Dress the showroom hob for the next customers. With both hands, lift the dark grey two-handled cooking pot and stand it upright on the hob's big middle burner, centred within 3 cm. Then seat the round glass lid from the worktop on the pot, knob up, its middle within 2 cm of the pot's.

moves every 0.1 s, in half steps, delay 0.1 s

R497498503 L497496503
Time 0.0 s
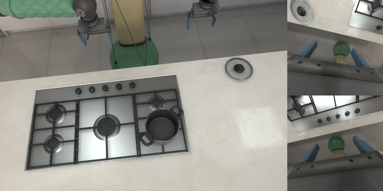C565 R438697411500600500401500490110e323670456 L558700434500600500401500490110e632697522

R505502488498504499500 L493502489500504500500e492500484
R516510467496510499500 L486510471500510500500e487488472
R531522443491518498500 L477522444500518500500e482472461
R544530421489526497500 L472532423500524500500e474458449
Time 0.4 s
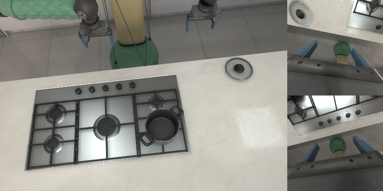C565 R440699406500600498400500495110e325671455 L557702429500600500400500495110e631696520

R549534409486530495500 L469534413500528500500e469452442
R550536407484530496500 L469534411498530499500e460462434
R550532407484530494500 L467534411498530499500e453490429
R549532409484530494500 L468534415498528500500e446514425
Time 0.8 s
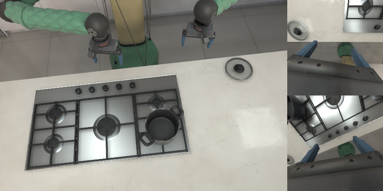C565 R451707387502599489401503516110e336673449 L551711410500600501401500515110e626686510

R551530408483532492500 L467534413498528500500e441518424
R553536408483532492500 L469538411498530500500e437516423
R550530407485530491500 L467536411498530500500
R550530407485528489500 L467534411498528499500
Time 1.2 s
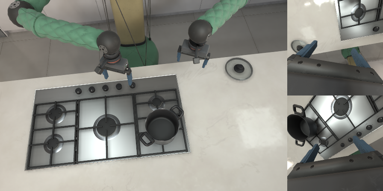C565 R462714367503598479408511537110e350676444 L545719392500600501406499535110e616688496

R550532405485530489500 L466536410498528499500
R550534407485530489500 L467536411498530500500
R552532406484530487500 L467536411498530500500
R551530408484528487500 L467536413498528499500e412510432
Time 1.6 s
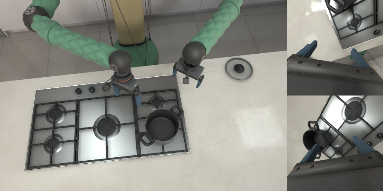C565 R473722346504595469419521554110e366680439 L539727372499600501416499554110e603691483

R549530411484528487500 L467536413498528499500e403506428
R551532408484528486500 L465538412498530499500e395508430
R543532419486524487500 L470538425498526500500
R533528436489516490500 L477536442498518500500
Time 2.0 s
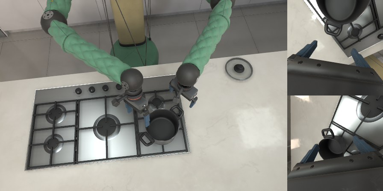C565 R484730327506591460433533567110e385684437 L532735353500600501429499570110e586691471

R522522455492510494500 L484530463498510499500
R510518475 L489522482
R501510489 L492512494
L496504499
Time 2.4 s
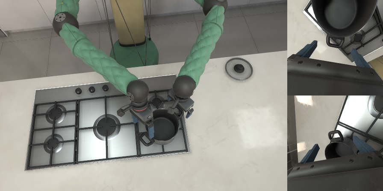C565 R488736318506590456439538569110e398687437 L530742346500600500434500575110e577693465

R499496502
hold
hold
hold
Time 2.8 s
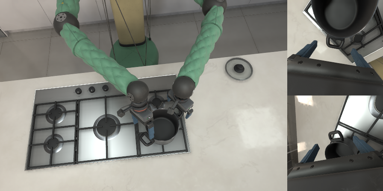C565 R488736317506590456439538569110e398687437 L530743346500600500434500575110e576694465

hold
L495492505
hold
hold
hold
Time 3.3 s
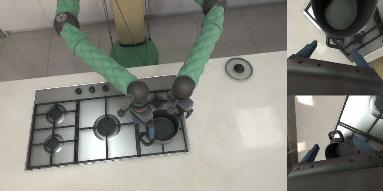C565 R489736317506590456439538569110e398687437 L530742346500600500434500575110e577694465

hold
R500516494 L499510502
R502538483 L499528502
R503562472 L500546502
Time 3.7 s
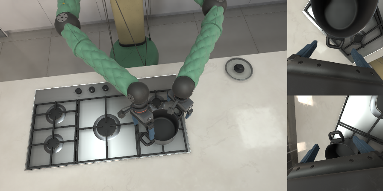C565 R489738316506590456439538569110e400688437 L530744346500600500434500575110e577694465

R502572467500500500500 L500556502
R503570472 L499552502e470526489
R501552479 L499540502
R496532491 L499522504
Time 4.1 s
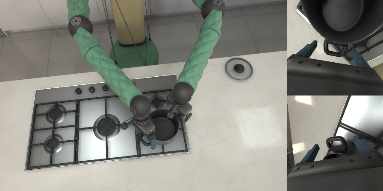C565 R491753309506590457439538569110e413694439 L530755346500600500434500575110e576699466

R494518500 L497514505
R491506506 L497504505
L497500503
hold
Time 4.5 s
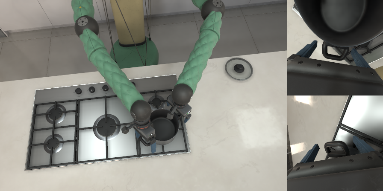C565 R490758306506590456438538569110e419697440 L530758346500600500434500575110e576701466

hold
R497492511500500500460 L499496502500500500460
R497492511500500500460 L497496503500500500460
R495492512500500500460 L497496503500500500460
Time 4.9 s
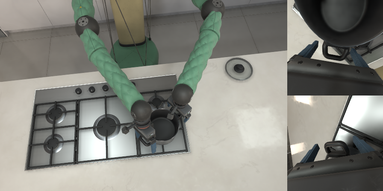C565 R491758306506590457438537569110e420697440 L530759346500600500434500575093e576701466

R493492512500500498460 L497496503500500500460
R493492512500500498460 L497496503500500500490
R493492512500500500490 L497496503500500500490
R493490514500500500490 L497494503500500500490
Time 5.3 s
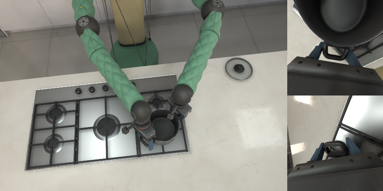C565 R491758306506590457439538569067e420697440 L530759346500600500433500575070e576701466

R493480514500500500490 L497486503
R491468513 L495474503
R489454513 L492458502
R487448516 L491452504
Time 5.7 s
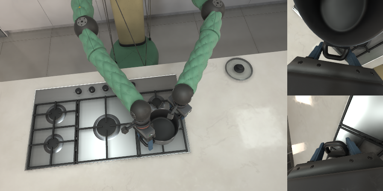C565 R490756306506590456439538570067e419696440 L530756346499600501434499575070e576700466

R492450517 L493456506
R503460520500494502490 L496466507
R516474521500494500490 L495478505
R517484518502498500490 L496488501
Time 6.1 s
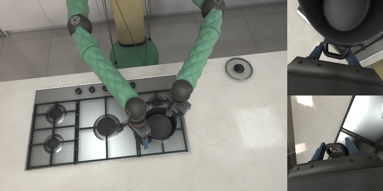C565 R486749306506589455439539569063e412693439 L528749347500600501433499574068e576697465

R510490516502500501490
R506490515502500501500
L487492497
R502490516 L483490498
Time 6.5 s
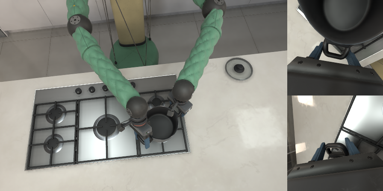C565 R487748306506589455438539569062e412693438 L529749347499600502433498574068e576697466

R488484518 L469486502
R468480521 L446482506
R435480521 L411480508e442500474
R412484520 L389482510e429498467
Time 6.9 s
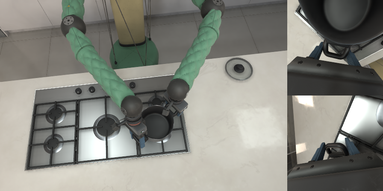C565 R480747307506589455438539568062e404692438 L523748347500600502433499574068e575697465

R392488522 L370486509e416504464
R394492521 L372492510e414508464
R394496521 L372496510e411508465
R398496520 L375496512e409508468
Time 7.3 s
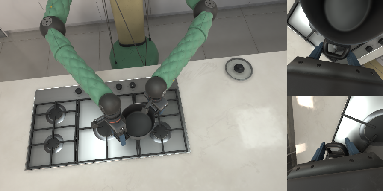C565 R457746309507589455438539568062e380693437 L500747350500600502432499574068e566697460

R398496520 L375496512e403508467
R398496522 L377496511e402508472
R398498522 L377496513e397506471
R402502521 L379500512e397508475
